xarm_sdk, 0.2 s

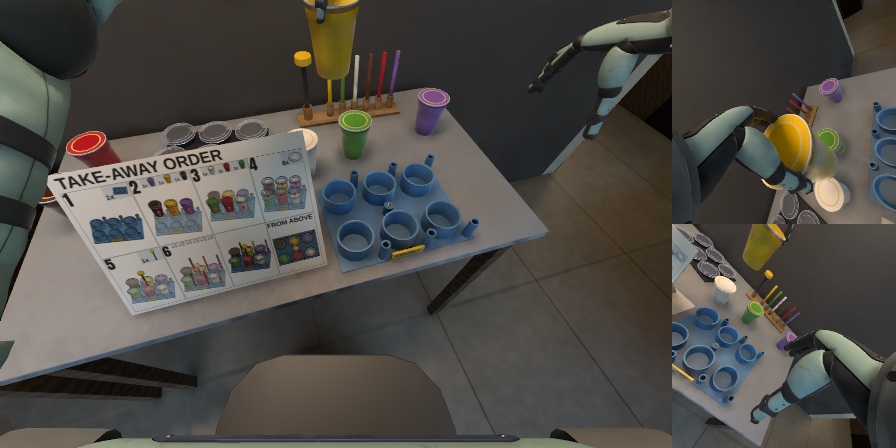R 426 -290 377, 0 0 -100, 97 25 0, 81, tips 13 -10 103, 18 89 104, 3 89 105. L 641 1 414, 0 0 -100, -93 38 0, 81, tips 11 5 104, 18 -90 102, 2 -88 104. Base. Head 0 52. Camera 111 -3 583, 55 0 -83, 0 -100 0
right.set_servo_cartesian([426.0, -289.5, 376.7, -180.0, -0.1, 104.2])
right.set_gripper_position(850)
right.move_thumb(12.6, -10.3, 103.3)
right.move_index(17.8, 89.0, 104.3)
right.move_middle(3.4, 89.5, 105.3)
left.set_servo_cartesian([641.5, 1.5, 413.6, -180.0, 0.2, -112.1])
left.set_gripper_position(850)
left.move_thumb(10.6, 4.8, 103.7)
left.move_index(18.2, -90.0, 102.1)
left.move_middle(2.5, -88.5, 103.9)
base.move(0.0, 0.0, 0.0)
head.move(0.0, 51.6)

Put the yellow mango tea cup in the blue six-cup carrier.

right.set_servo_cartesian([425.7, -288.1, 377.2, -180.0, -0.1, 104.2])
right.move_thumb(12.6, -10.2, 103.3)
left.set_servo_cartesian([632.0, -18.1, 370.6, -180.1, 0.3, -110.9])
left.set_gripper_position(701)
left.move_thumb(9.1, -12.9, 103.8)
left.move_index(17.5, -74.5, 106.3)
left.move_middle(3.1, -67.7, 103.4)
base.move(0.1, -0.1, 0.0)
